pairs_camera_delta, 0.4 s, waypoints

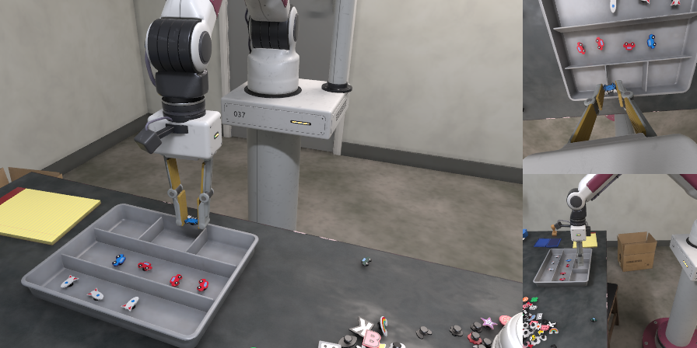R -117 70 695, -1 90 44, -97 -12 22, 27. Camera 466, 1 -88 -47

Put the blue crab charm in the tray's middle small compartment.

position x=-39 y=+2 z=+12 rotation rx=+0.0 ry=+6.0 rz=+3.3 grip=-4
